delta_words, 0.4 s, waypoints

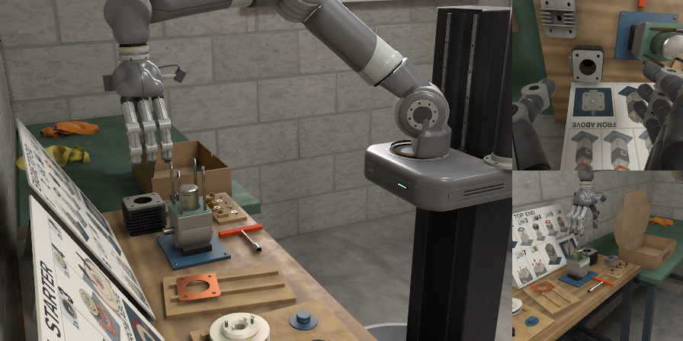R -241 320 1099, 2 100 -2, 38 -3 -92, 116, tips 0 -71 176, 30 68 178, 0 68 178, -30 68 178. Base. Camera 1364, -1 33 95, 100 2 0

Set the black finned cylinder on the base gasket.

R left 14 down 78 away 14 tipaway 1 tipleft 1 open 1t500500500i500500500m500500500r500500500
